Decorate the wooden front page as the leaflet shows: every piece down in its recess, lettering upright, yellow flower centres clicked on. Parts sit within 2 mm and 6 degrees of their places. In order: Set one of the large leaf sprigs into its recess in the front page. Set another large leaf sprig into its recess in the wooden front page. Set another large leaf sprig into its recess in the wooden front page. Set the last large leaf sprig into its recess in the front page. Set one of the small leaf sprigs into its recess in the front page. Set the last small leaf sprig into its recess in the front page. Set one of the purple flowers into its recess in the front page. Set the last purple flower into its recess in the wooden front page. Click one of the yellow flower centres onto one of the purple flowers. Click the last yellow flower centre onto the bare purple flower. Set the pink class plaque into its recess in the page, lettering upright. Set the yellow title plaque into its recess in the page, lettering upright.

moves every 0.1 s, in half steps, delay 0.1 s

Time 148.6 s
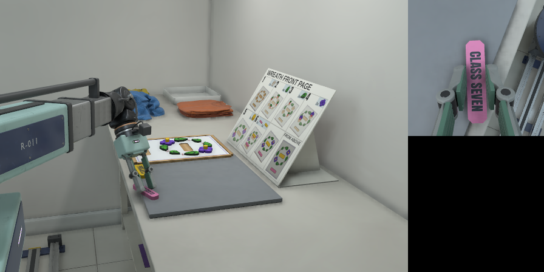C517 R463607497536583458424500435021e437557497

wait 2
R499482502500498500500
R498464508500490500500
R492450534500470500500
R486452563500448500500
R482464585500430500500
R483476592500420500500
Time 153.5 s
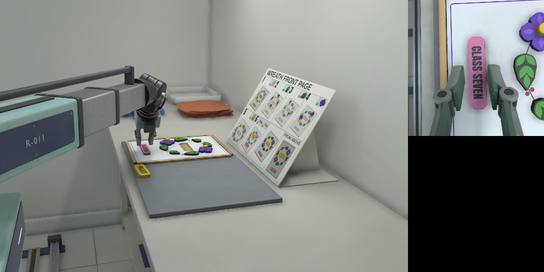C517 R453600572484583553596500529027e454553519

R514482379500494500514
R516492376500492500500
R515498373500492500500
R517502374500492500500
R515506378500494500500
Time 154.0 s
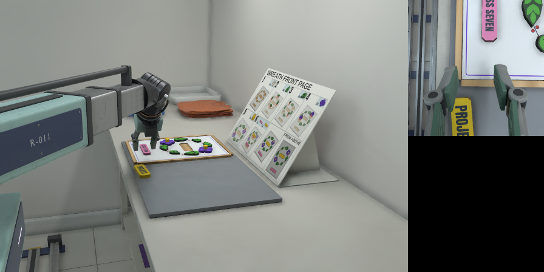C517 R456597546481583553594500534041e457549496

R516512385500494500500
R512518405
R508524430
R506522458500498500500
hold
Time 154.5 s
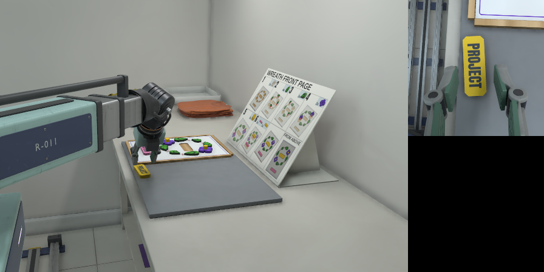C517 R458600526479583552593500537041e459551474

R501506494
hold
hold
hold
R491512522
R483524543
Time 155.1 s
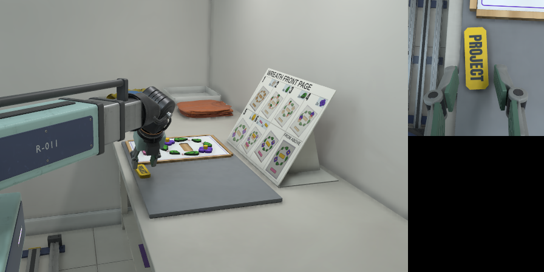C517 R458601524479583552593500538041e459553472

R483532547
R488530532
R495518515
R497508505
hold
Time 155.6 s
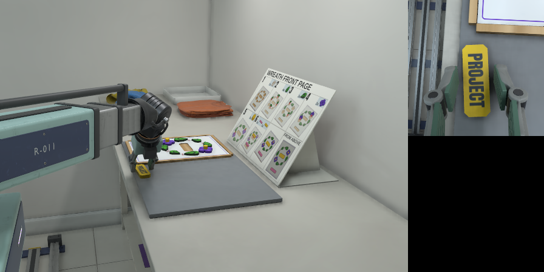C517 R456606531479583552593500537041e457557478

hold
R500500500500498500486
hold
hold
hold
hold
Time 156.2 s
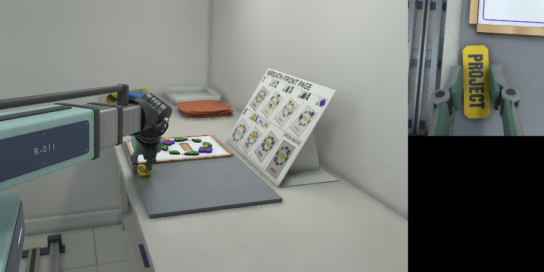C517 R456607531479583552592500538029e458557479

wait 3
R500484500
R504466506
R516452530500502500500
R531450558500504500500
R547462589
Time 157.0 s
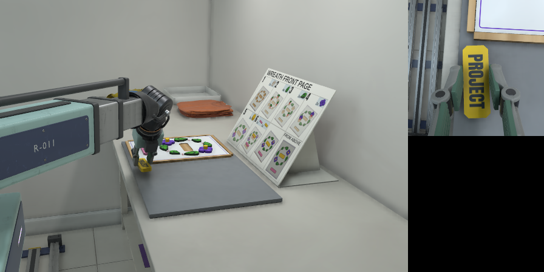C517 R457601533479583552593500538029e458554480

R557474605500506500500
R559488613500506500500
R561496614500506500500
R561498614500506500500
R563500615500506500500
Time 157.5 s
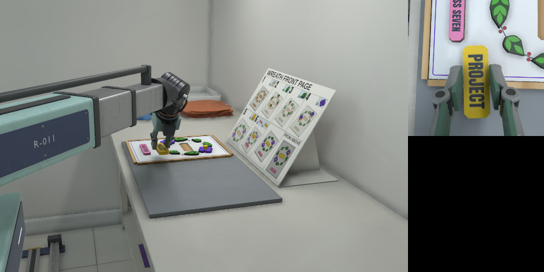C517 R469597555481583553594500534029e468549500

R562502617500508500500
R560506616
R558516608503506499500
R551526595
R536534565
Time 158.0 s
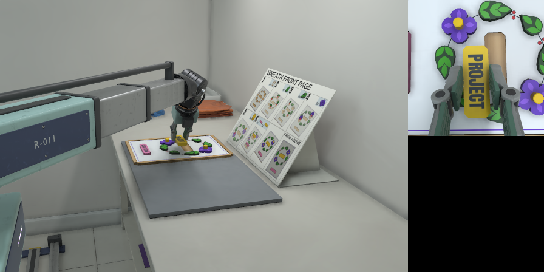C517 R481598579483583554595500530029e480550524

R519538537500502500500
R507530513
hold
hold
R500500500
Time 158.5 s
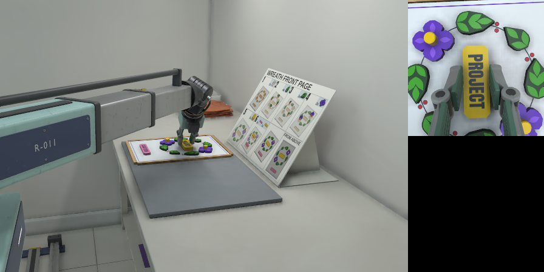C517 R485604586484583554596500529029e484556532

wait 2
R500502500
R500504500
R500508500
R500510500
hold
R500506500
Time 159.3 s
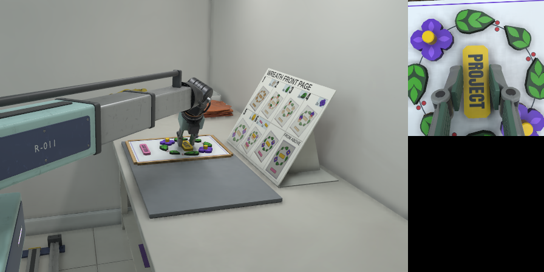C517 R485606586484583554596500529029e484557532

hold
hold
hold
R500502500500500500505
hold
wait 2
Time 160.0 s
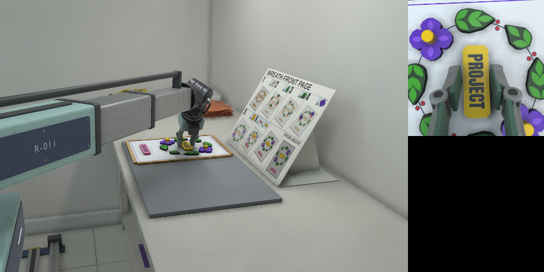C517 R485606586484583554596500529035e484558532

R500496500
R500482500
R499462497
R502436487498500499500
R503416472
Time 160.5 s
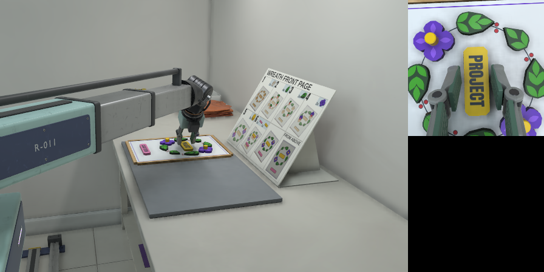C517 R485603586484583554596500529034e484556532

R507412445494500499500
R510418418492500498540
R514434397490500497540
R515448386488500496540
R516460380488502496540
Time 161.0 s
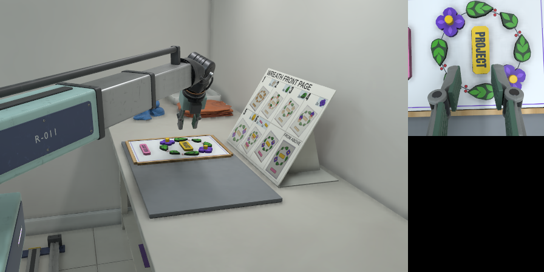C517 R487586571485585550596500529039e484540522

R517466378488502496540
R516470380490502497524
R514472388490500497500
R512478405
R509484428494500499500
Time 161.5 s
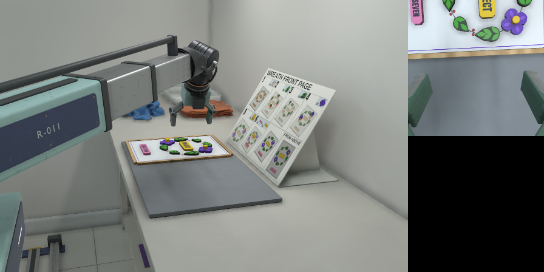C517 R490579546488589544596500528096e485531502

R506490458
hold
R501500494
hold
hold
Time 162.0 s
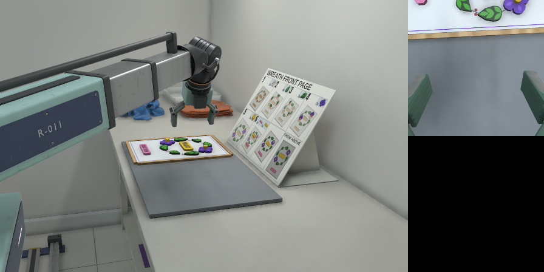C517 R491577539488590542596500528096e485529494

hold
hold
hold
hold
hold
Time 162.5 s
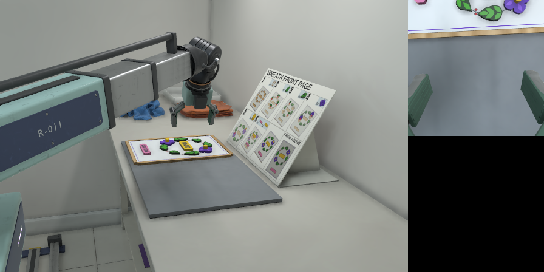C517 R491577539488590542596500528096e485529494

hold
hold
hold
hold
hold
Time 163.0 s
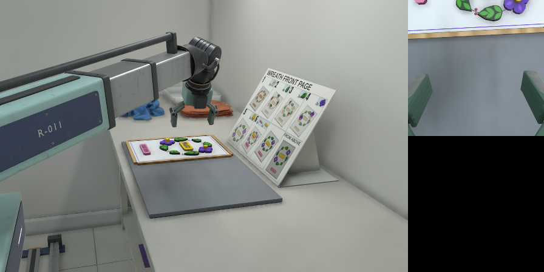C517 R491577539488590542596500528096e485529494

done
